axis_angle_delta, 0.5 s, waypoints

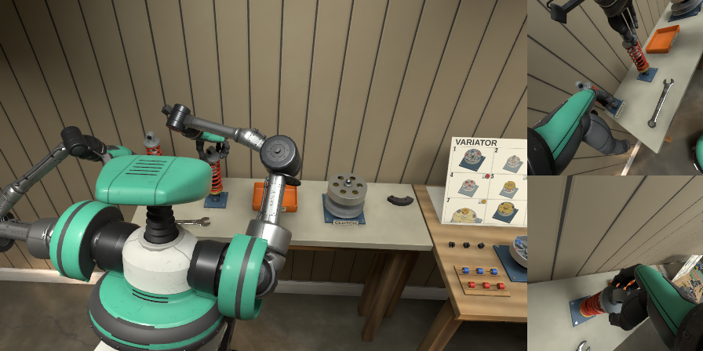R 518 49 1030, 0 0 -100, 83 -56 0, 46, tips 2 15 123, 24 76 125, 4 76 125, -12 68 121, -28 72 109. L 350 263 1029, 0 0 -100, -94 34 0, 70, tips 15 -5 125, 24 -89 125, 6 -90 125, -10 -40 66, -22 -39 59. Base. Camera -401 -356 1812, 73 18 -66, 24 -97 1

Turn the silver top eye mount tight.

right position: -0.1 0.1 0.1; rotation: -0.04 -0.03 1.00 1.4; gripper: 3.1; thumb: 1.9 3.2 -0.7; index: -0.3 -1.9 -0.4; middle: 0.0 -1.3 -0.3; ring: 0.0 -0.2 0.0; little: 0.0 0.0 0.0
left position: -0.1 0.0 0.1; rotation: -0.04 -0.97 0.25 0.1; gripper: 7.0; thumb: 0.0 0.0 0.0; index: 0.0 0.0 0.0; middle: 0.0 0.0 0.0; ring: 0.0 0.0 0.0; little: 0.0 0.0 0.0
base: 0.0 0.0 0.0
